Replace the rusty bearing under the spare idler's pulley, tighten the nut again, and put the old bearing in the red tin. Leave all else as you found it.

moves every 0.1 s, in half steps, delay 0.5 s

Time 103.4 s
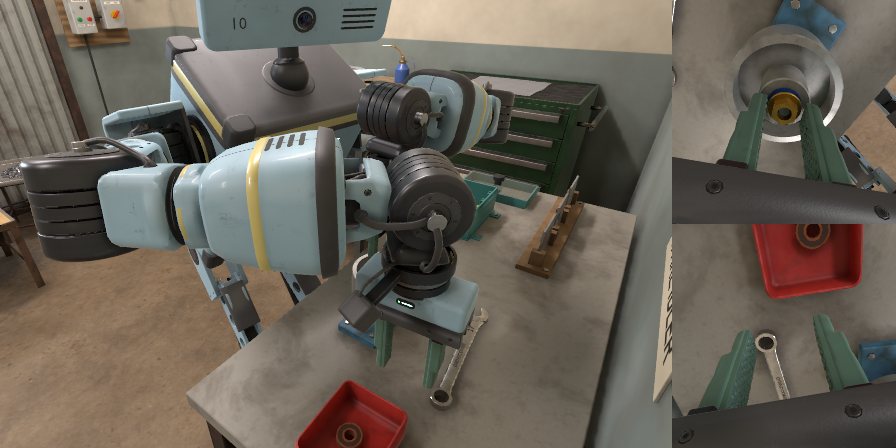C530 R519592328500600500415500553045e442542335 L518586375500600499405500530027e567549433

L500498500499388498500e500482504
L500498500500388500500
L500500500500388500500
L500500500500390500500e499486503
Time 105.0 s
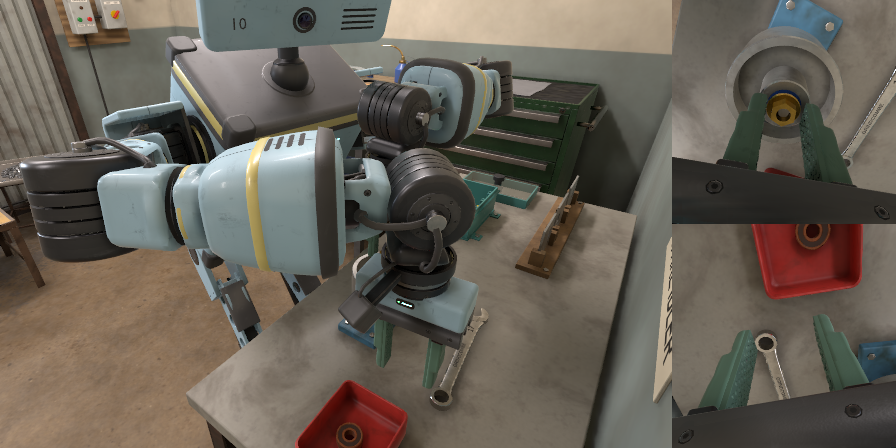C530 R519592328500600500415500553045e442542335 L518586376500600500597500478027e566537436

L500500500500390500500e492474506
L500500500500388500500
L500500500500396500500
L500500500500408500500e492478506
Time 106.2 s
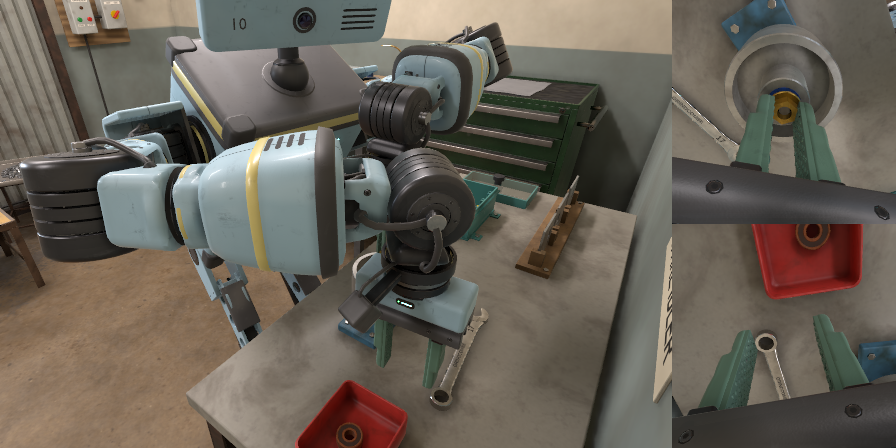C530 R519592328500600500415500553045e442542335 L518586375500600500484500599016e562525438

L499500503500610500500
L499500503501614502500e508524494
L499500503501614502500
R500500500 L499500503500614500500
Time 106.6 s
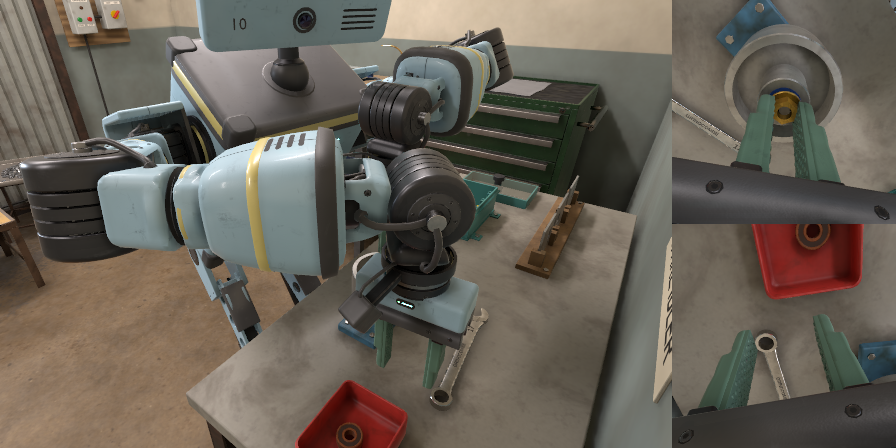C530 R519592328500600500415500553045e442542335 L518586375500600500522500598016e563528438

L501500502500614500500e504520494
L502500504500614500500
L502500504500614500500e502516495
L502500504502614499500
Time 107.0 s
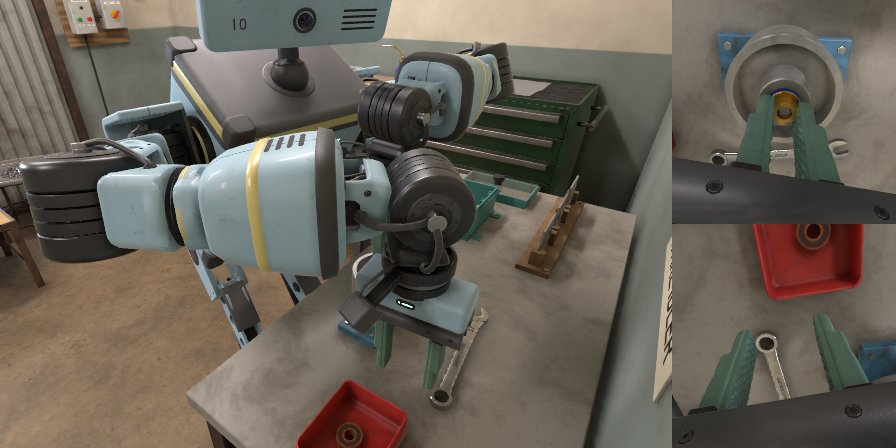C530 R519592328500600500415500553045e442542335 L518586375500600500587500549016e565533436

L502500504502614499500
L503500503500614500500e503514497
L503500503500612500500
L503500503500614500500
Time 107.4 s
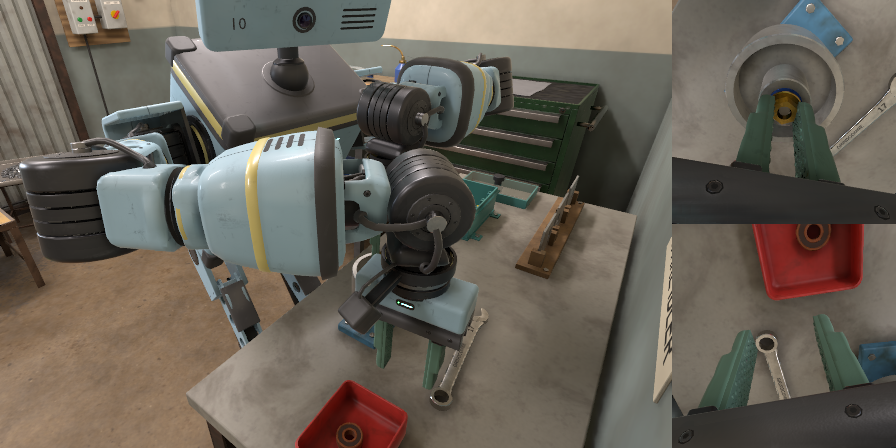C530 R519592328500600500415500553045e442542335 L518586375500600499594500466016e566538435

L503500503500614500500e500514496
L504500500500614500500
L504500500500614500500
L504500500500614500500e502510499
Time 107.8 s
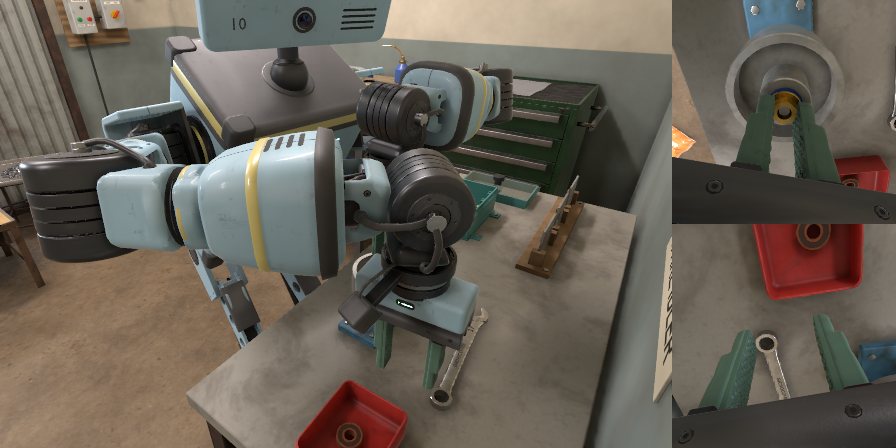C530 R519592328500600500415500553045e442541335 L517586375500600499536500407016e567542434

L504500500500614500500
L504500498500612500500
L504500498498612501500e503510501
L502500499498614501500
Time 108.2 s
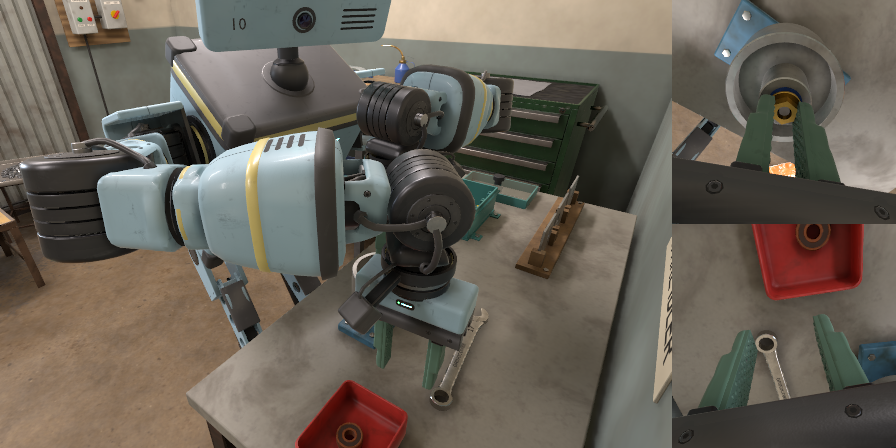C530 R519592328500600500415500553045e442542335 L517586376500600500453500412016e567546433

L502500499498608501500
L502500499500596500500e499506498
L501500497500568500500
L501500497500532500500
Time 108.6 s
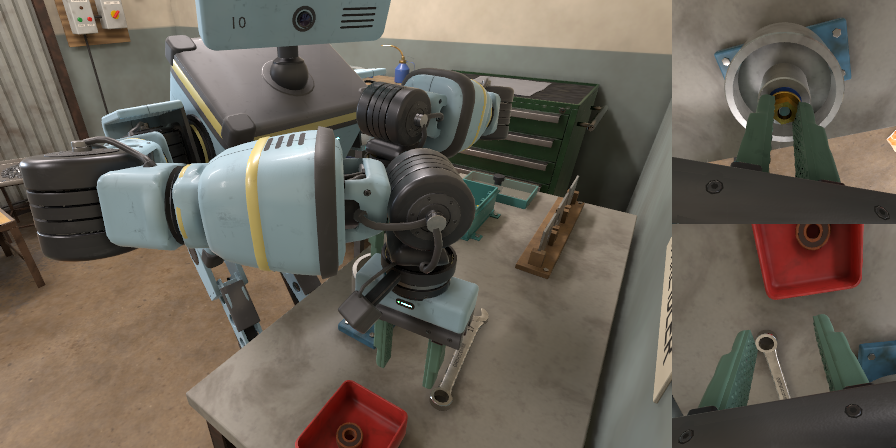C530 R519592328500600500415500553045e442541335 L518586376500600501405500467016e567548433

hold
hold
L500500500500498500511
hold
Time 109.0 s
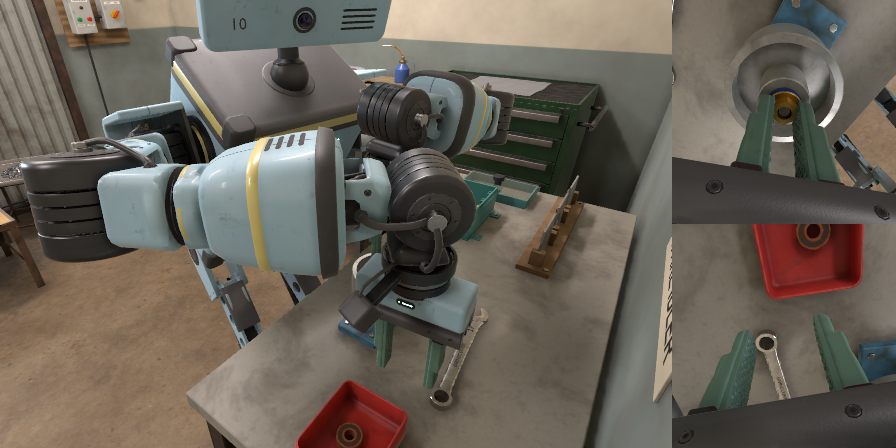C530 R519592328500600500415500553045e442542335 L518586376500600500411500545016e567549433

hold
hold
L500500500500494500500
L499500498500464500500
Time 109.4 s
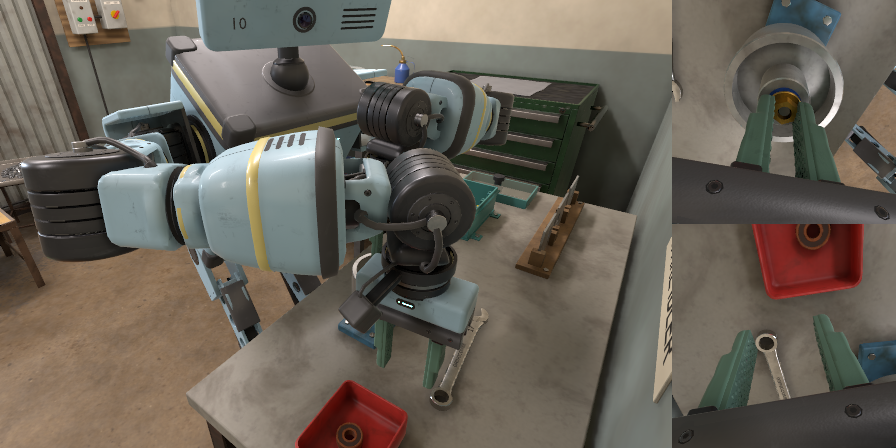C530 R519592328500600500415500553045e442542335 L518586376500600500412500548017e567550433

L499500498500430500500e501492502
L500500500500406500500
L501500502500394500500
L500500500500390500500e502488506
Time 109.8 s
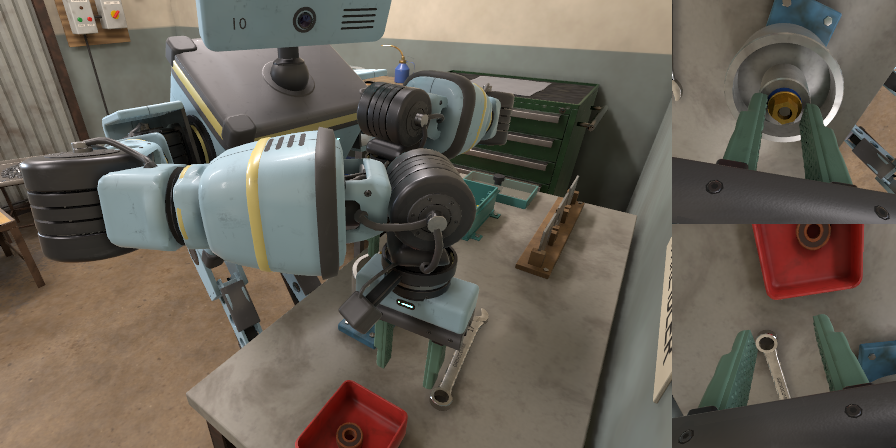C530 R519592328500600500415500553045e442542335 L518586376500600500411500546027e567550433

L500500500499388498500
L500500500499388498500
L500500500500390500500e498488501
L500500500500390500500
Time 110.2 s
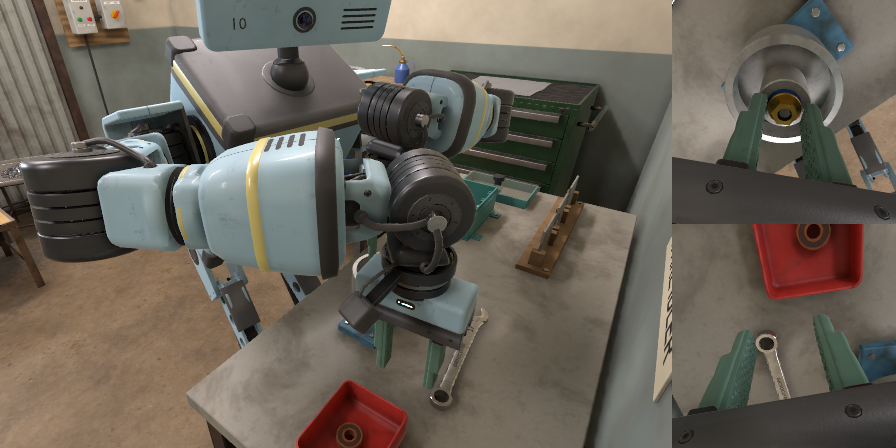C530 R519592328500600500415500553045e442542335 L518587376500600500401500483027e567548433

L500500500500388500500e500484504
L500500500500388500500
L500500500502390499500e496484502
L500500500500390500500
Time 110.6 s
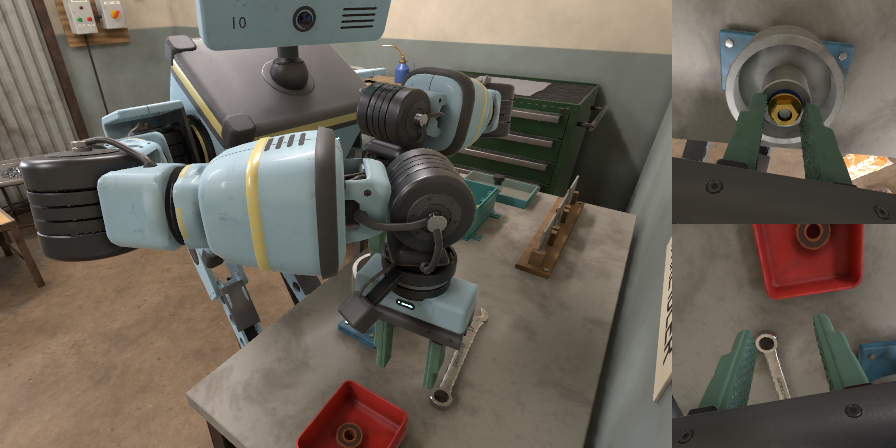C530 R519592328500600500415500553045e442542335 L518587375500600500446500416027e567546434

L500500500500388500500e500484506
L501500502500388500500
L500498500500388500500e498480505
L500500500500390500500
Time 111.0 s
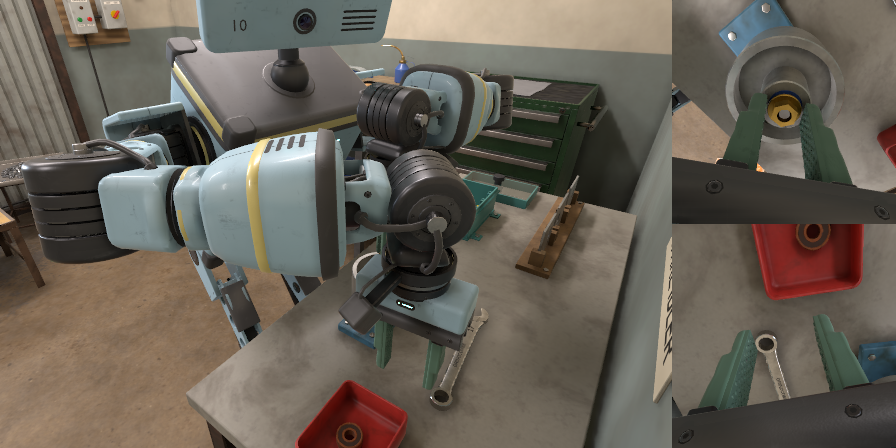C530 R519592328500600500415500553045e442542335 L518587375500600500527500404027e567542434

L502500499500390500500
L500500500502390499500e496480506
L500498500500388500500
L500500500500388500500e494474507
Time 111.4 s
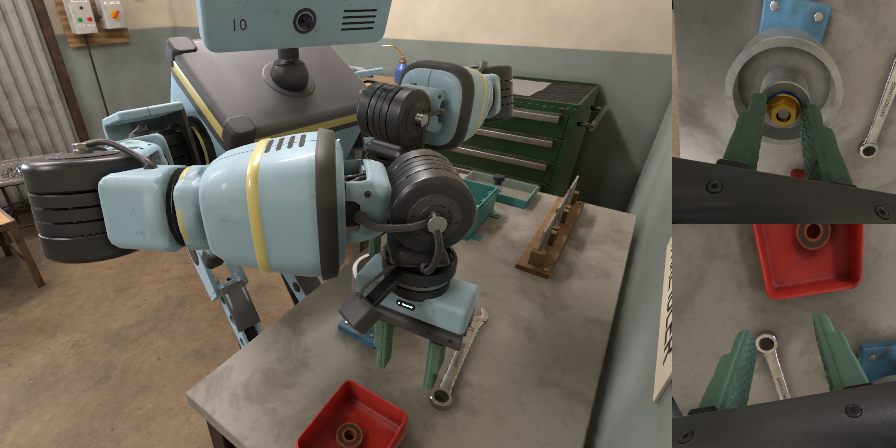C530 R519592328500600500415500553045e442542335 L518587376500600500589500455027e566539435

L500500500500388500500
L500500500500388500500
L500500500500392500500
L500500500500402500500e492476506
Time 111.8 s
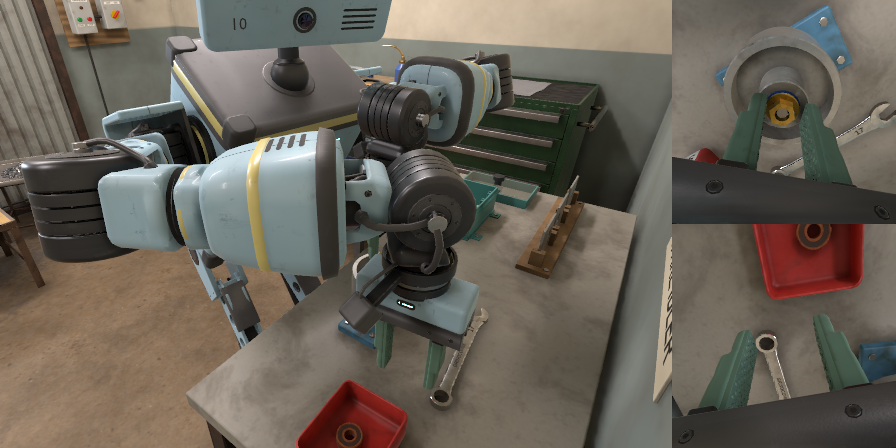C530 R519592328500600500415500553045e442542335 L518586376500600500593500536027e566535436

L500500500500418500481
L500500500500452500500
hold
hold
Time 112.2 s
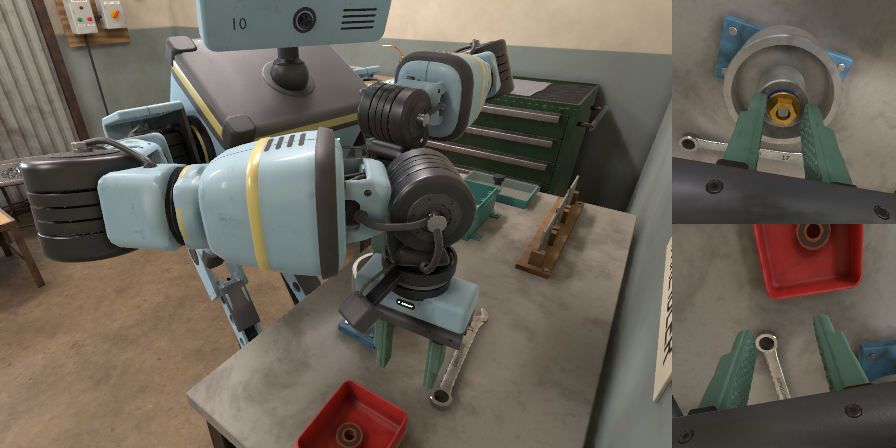C530 R519592328500600500415500553045e442542335 L518587376500600500536500593027e564530437

L500500500500506500500
L500500500500536500500
L500500500500572500500
L500500500500596500500e507518497
